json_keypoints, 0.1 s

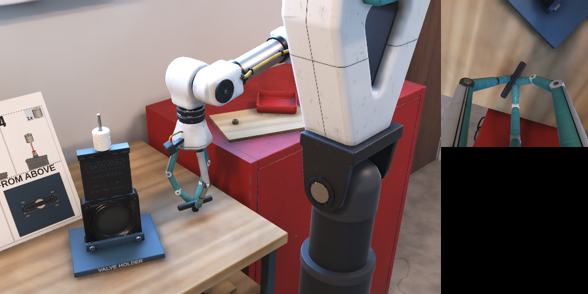R 401 -30 39, 0 0 -100, 97 -24 -1, 8, tips 0 -15 199, 6 5 197, -5 5 197. Camera -363 602 691, 65 -61 -46, -69 -73 -1
{"arm": {"points": [401.4, -30.4, 158.7, 387.3, -27.0, 38.8, 414.3, -33.5, 38.7], "thumb": [0.0, -15.0, 199.3], "index": [6.3, 5.4, 197.2], "middle": [-5.3, 5.4, 197.2]}}

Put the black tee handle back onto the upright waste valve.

{"arm": {"points": [401.6, -30.4, 158.9, 391.2, -27.9, 39.0, 410.7, -32.6, 38.9], "thumb": [0.0, 2.3, 193.3], "index": [5.3, -6.4, 194.3], "middle": [-5.2, -7.4, 194.3]}}
